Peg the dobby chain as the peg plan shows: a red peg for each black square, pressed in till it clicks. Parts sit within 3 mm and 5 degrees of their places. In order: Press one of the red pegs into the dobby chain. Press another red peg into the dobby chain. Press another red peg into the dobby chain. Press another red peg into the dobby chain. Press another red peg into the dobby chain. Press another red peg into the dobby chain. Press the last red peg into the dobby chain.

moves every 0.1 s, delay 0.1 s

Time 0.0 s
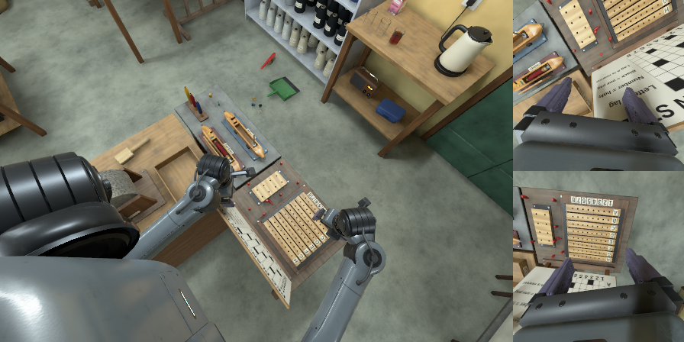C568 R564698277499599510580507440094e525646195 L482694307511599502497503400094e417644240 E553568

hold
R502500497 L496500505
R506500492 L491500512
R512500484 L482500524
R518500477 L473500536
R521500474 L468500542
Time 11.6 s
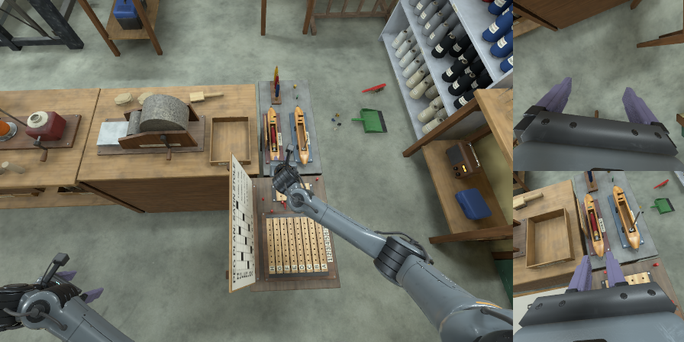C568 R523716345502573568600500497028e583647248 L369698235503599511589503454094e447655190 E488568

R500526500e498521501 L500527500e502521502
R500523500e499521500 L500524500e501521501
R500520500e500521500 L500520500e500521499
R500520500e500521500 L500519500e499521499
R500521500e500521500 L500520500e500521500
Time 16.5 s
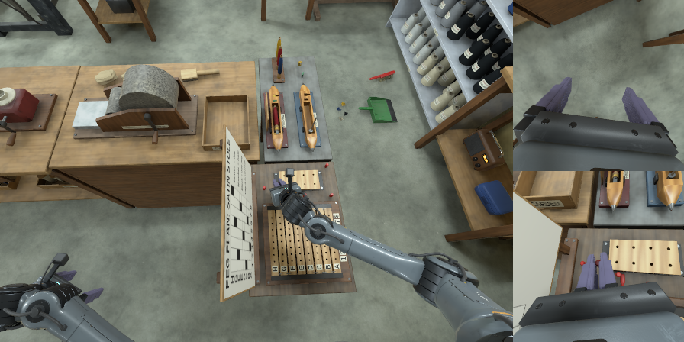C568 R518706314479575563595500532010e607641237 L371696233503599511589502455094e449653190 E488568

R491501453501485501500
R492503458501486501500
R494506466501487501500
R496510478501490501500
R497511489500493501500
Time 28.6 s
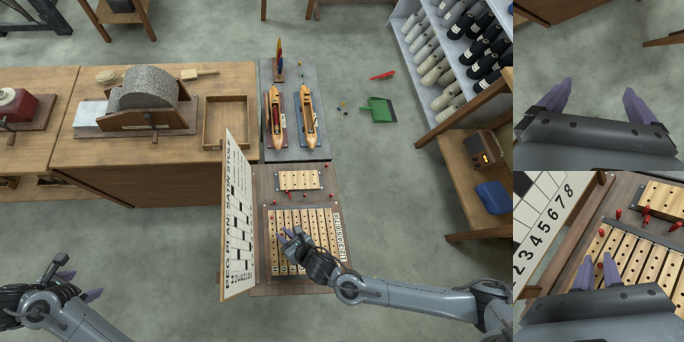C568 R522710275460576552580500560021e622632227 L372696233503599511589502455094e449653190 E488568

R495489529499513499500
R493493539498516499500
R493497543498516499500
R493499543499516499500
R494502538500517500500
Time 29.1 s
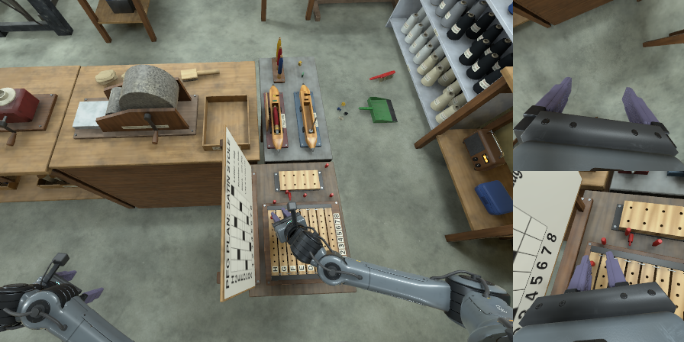C568 R518707295477578558593500536029e610640231 L372696233503599511589503455094e449653190 E488568

R495503531500516500500
R497504520500512500500
R499505511500507500500
R500505504500503499500
R500504501
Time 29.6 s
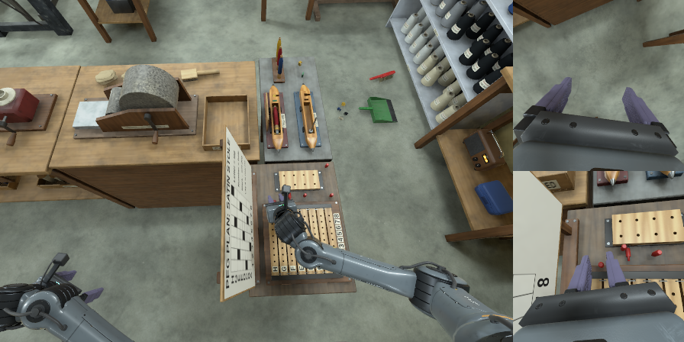C568 R517709305489578562598500518029e599645234 L372696233503599511589503455094e449653190 E488568

hold
R500501500
hold
hold
hold
R500506500
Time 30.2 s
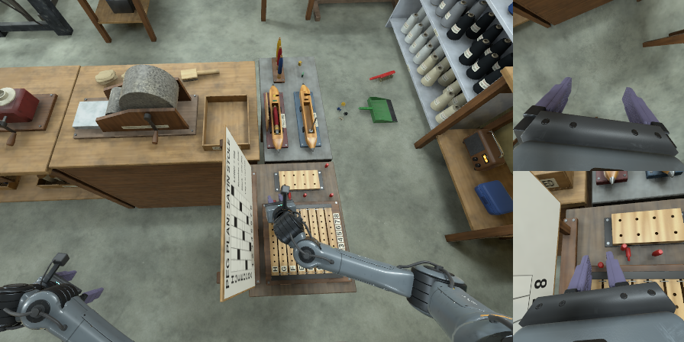C568 R516710305489578562598500518029e599645234 L371696233503599511589503455094e449653190 E488568

R500512500e496503495
R500515500
R500515499
R501510500
R500506500
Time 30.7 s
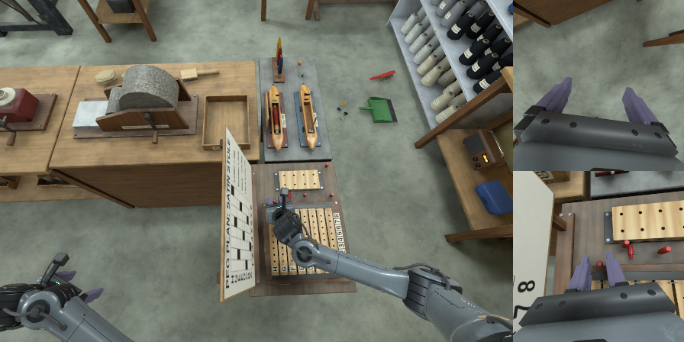C568 R517717305489578562598500518029e597646233 L371696233503599511589503455094e449653190 E488568

hold
hold
R500500500500500501471
hold
hold
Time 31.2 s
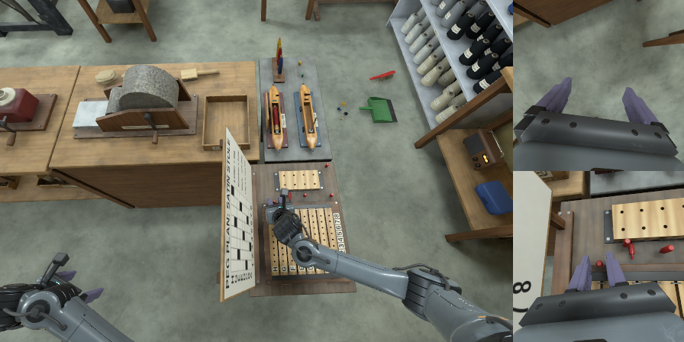C568 R517718305488578562598501518029e597646233 L372696233503599511589503455094e449653190 E488568

hold
hold
hold
hold
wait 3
R500487500
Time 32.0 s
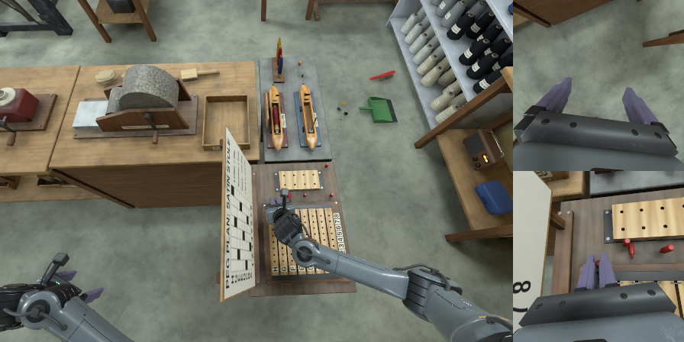C568 R517718305488578562598501518010e597646233 L371696233503599511589503455094e449653190 E488568

R500476498
R503476492500497499500
R505482482500492499500
R509488467499488500500
R513493457499486500500e535483484
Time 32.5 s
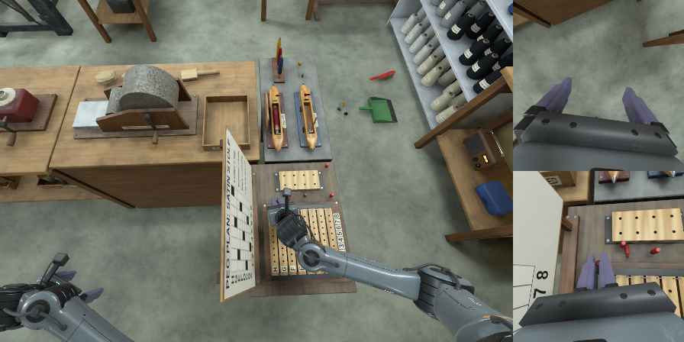C568 R518707299484578560597500526010e607641232 L371696233503599511589503455094e449653190 E488568

R514497452499486500500
R513500450499485500500
R513500451500485500500
R514501452500485500500
R513504455501485501500
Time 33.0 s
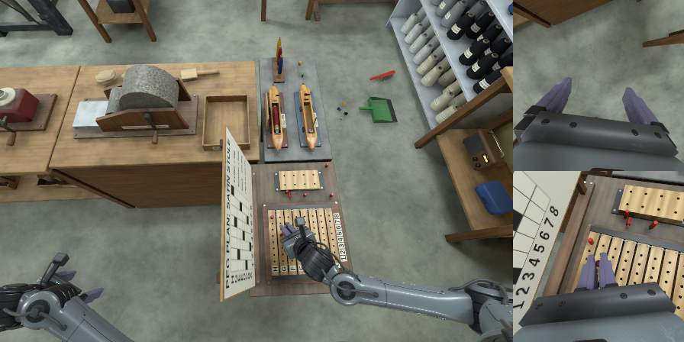C568 R526706273468579553586500551010e625630225 L372696233503599511589502455094e449653190 E488568

R510506461501486501500
R507509474501490501500
R504511486500493500500
R501510495
R500507499
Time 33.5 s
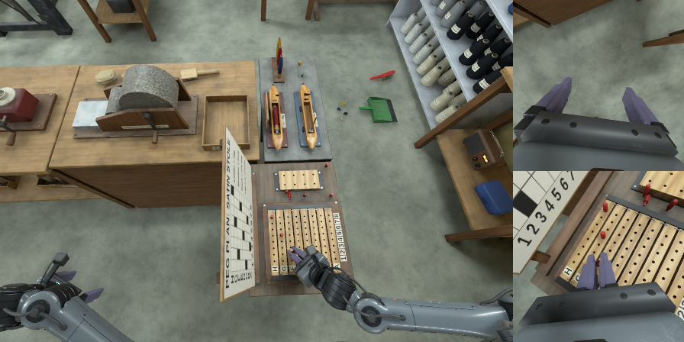C568 R530710258458578546574500567010e630625223 L371696233503599511589503455094e449653190 E488568

R500505500
R500503500
hold
hold
R500503500
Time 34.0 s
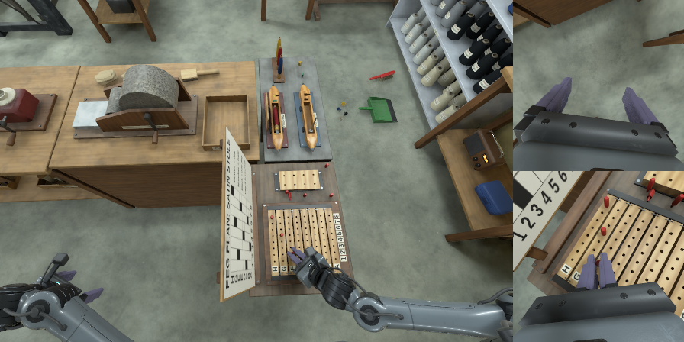C568 R530712258458578546574500567010e629625223 L371696233503599511589503455094e449653190 E488568

R500506500
R500507500
R500508500
R500509500
R500509500
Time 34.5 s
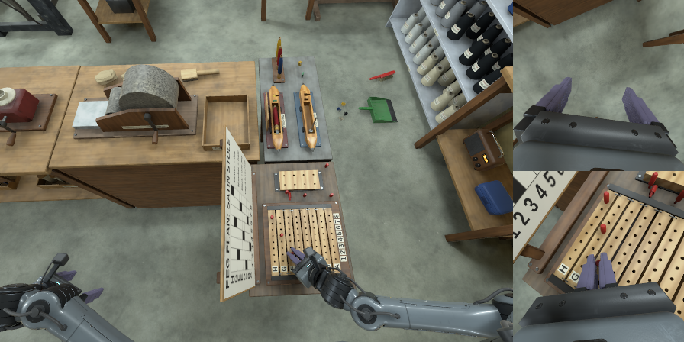C568 R530716258458578546574500567010e628627223 L372696233503599511589503455094e449653190 E488568

R500509500500500500500
R500509500
R500504500
R500499500
hold
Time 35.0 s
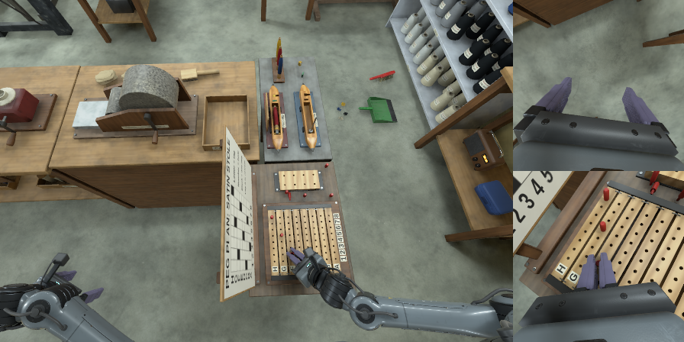C568 R530717258458578546574500567010e628627223 L371696233503599511589503455094e449653190 E488568

hold
R500499500500500500511
hold
hold
hold
R500498500
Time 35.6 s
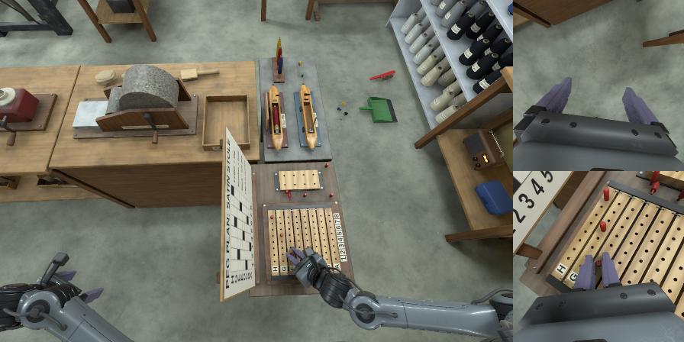C568 R530717258458578546574500567021e628627223 L371696233503599511589503455094e449653190 E488568

R500489500
R500481501
R503480508500503500500
R506484518500506500508
R510489532500509500500
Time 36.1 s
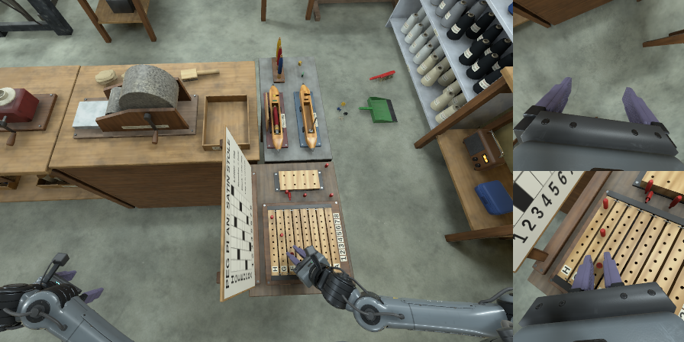C568 R531710260459578547576500565021e630624224 L372696233503599511589502455094e449653190 E488568

R513494543499511499500
R514497548499512499500
R515499548500512500500
R515500547500512500500
R515500547500512500500
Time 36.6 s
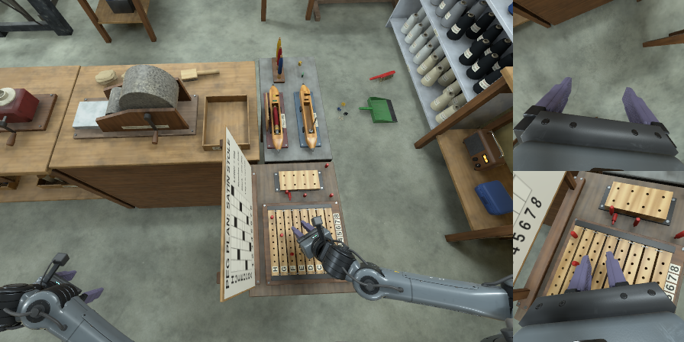C568 R538707284470579554588500548029e630623231 L371696233503599511589503455094e449653190 E488568

R515500548500512500500
R515500547501512500500
R513502541501511500500
R511506534501511500500
R507509522501508500500
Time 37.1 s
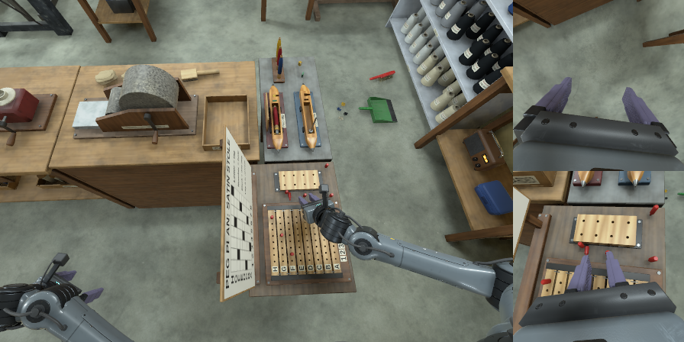C568 R546708308483578560596500527029e626626237 L371696233503599511589503455094e449653190 E488568

R503511510500505500500
R501510503
R501507501
R500504501
R500502500
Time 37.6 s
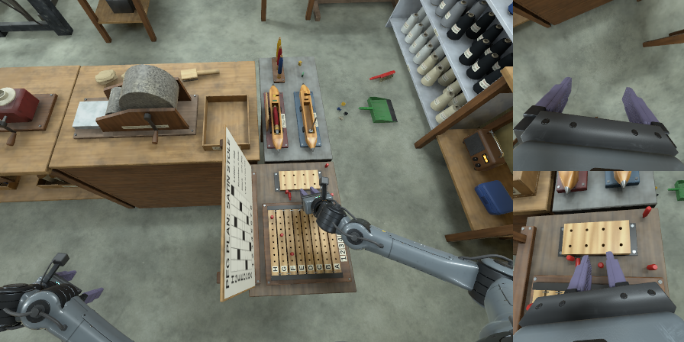C568 R547713313487578561598500520029e623629238 L372696233503599511589503455094e449653190 E488568

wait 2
R500500500
hold
R500501500
R500506500
R500512500
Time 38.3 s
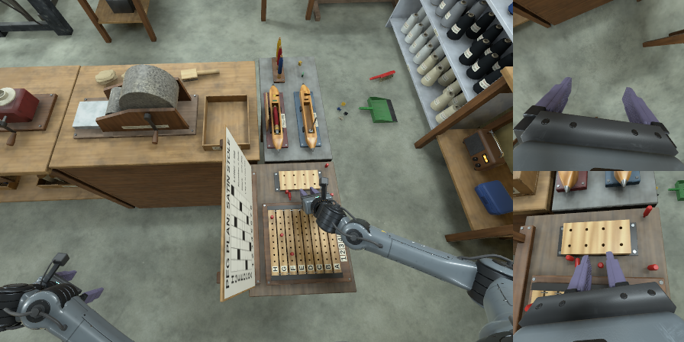C568 R547714313487578561598500520029e622629238 L372696233503599511589503455094e449653190 E488568

R500515500
R500514500
R500510500
R500506500
hold
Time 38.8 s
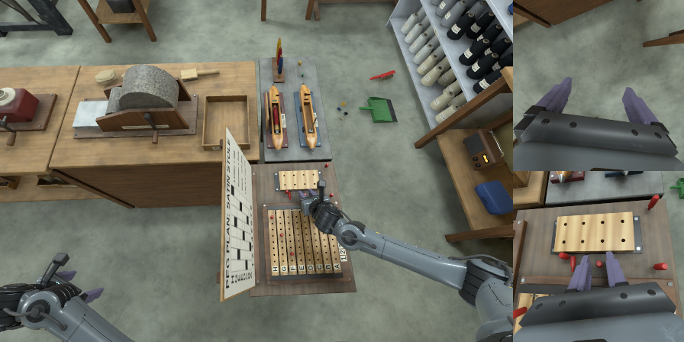C568 R547720313487578561598500520029e619632237 L371696233503599511589503455094e449653190 E488568

hold
R500500500500500500471
hold
hold
hold
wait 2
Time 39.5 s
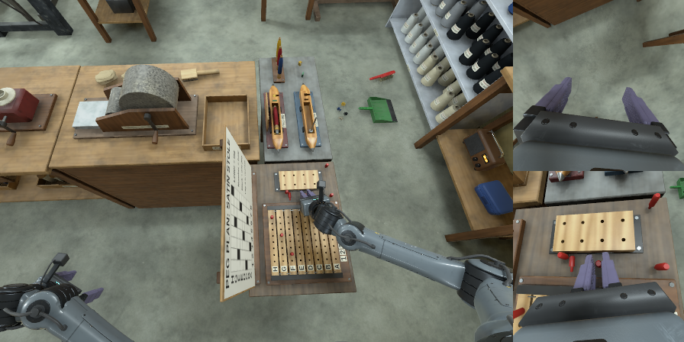C568 R547721313487578561598500520010e619632237 L371696233503599511589503455094e449653190 E488568

hold
hold
R500488500
R499476498
R497475491500498500500
R493481482500495500500
